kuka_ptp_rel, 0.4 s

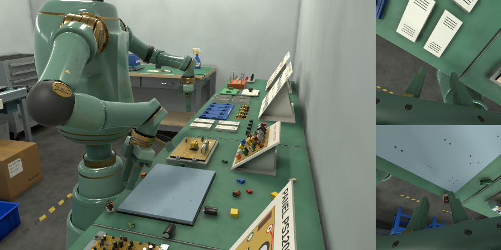R joints -5 71 -32 134 97 -116 63, 163 -351 868, -35 -13 -93, 46 -89 -5, 36. L joints 44 60 -60 119 95 -105 86, 372 289 907, 1 0 -100, 0 -100 0, 44. Torso joints 388. Base. Camera 297 -1138 1306, 5 95 -32, 100 -5 0

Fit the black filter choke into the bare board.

R: PTP_REL {A1 -6.59, A2 4.96, A3 0.47, A4 -2.21, A5 -4.69, A6 8.28, A7 -1.80}
L: PTP_REL {A1 0.01, A2 0.02, A3 -0.01, A4 0.07, A5 0.00, A6 -0.02, A7 0.06}
